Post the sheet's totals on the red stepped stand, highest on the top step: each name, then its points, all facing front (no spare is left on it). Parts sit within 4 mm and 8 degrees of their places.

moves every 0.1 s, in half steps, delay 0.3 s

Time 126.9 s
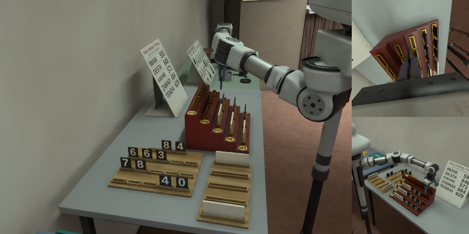C525 R554619595496598483597500474005e544564514

R499514498
R499506498
hold
R500500500
hold
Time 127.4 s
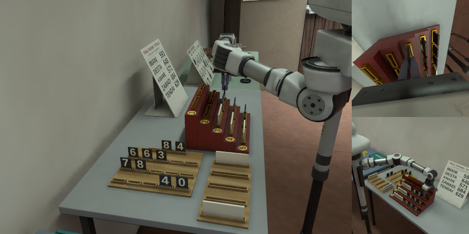C525 R555627594496599483597500476005e543567514

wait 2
R500508500
R500516500498498501500
R500524500
R500522500
R500518500
R500514500500500500512
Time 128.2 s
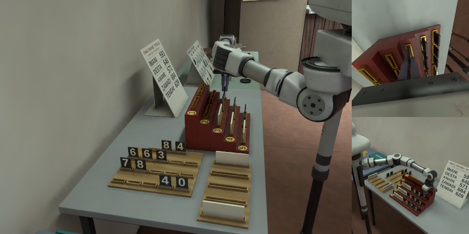C525 R555630594496598483597500477005e543568515

hold
hold
hold
hold
hold
